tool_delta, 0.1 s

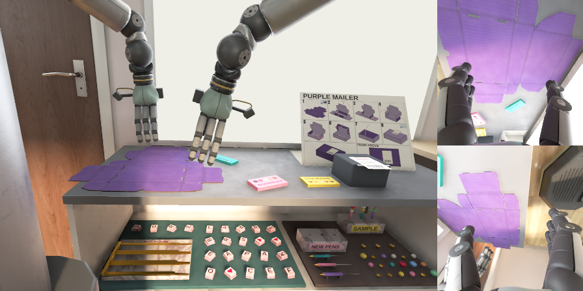R -35 164 593, -28 94 18, 4 20 -98, 126, tips 0 -75 145, 23 74 147, 0 74 147, -23 74 147. L -216 170 758, 7 99 12, -12 -11 99, 126, tips 0 76 145, 23 -74 147, 0 -74 147, -23 -74 147. Base. Camera 1029, 1 28 96, 100 -4 0

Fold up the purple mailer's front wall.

R500500500500500500500t500500500i500500500m500500500r500500500 L528501490508506506500t500500500 B500500500
